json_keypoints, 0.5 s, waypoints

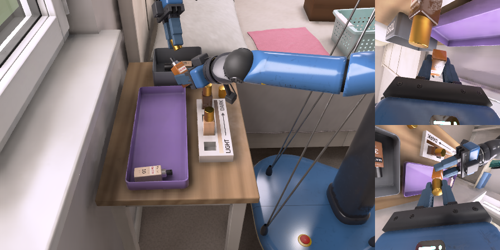R 521 -128 195, -16 64 -75, -43 64 63, 25. L 496 -62 124, 58 -62 -52, 71 70 -3, 29. Base. Camera 486 694 626, 1 -74 -67, -100 1 -2
{"right": {"points": [539.8, -204.5, 285.1, 530.3, -142.4, 180.5, 511.2, -113.7, 208.8]}, "left": {"points": [426.5, 12.2, 186.4, 514.0, -45.1, 122.7, 478.8, -79.6, 124.4]}, "base": [0.0, 0.0, 0.000]}

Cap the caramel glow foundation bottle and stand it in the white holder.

{"right": {"points": [560.7, -191.9, 282.8, 538.2, -115.4, 192.6, 529.1, -104.2, 206.6]}, "left": {"points": [420.1, 26.1, 186.1, 497.0, -50.1, 133.2, 481.0, -63.4, 133.3]}, "base": [0.0, 0.1, 0.000]}
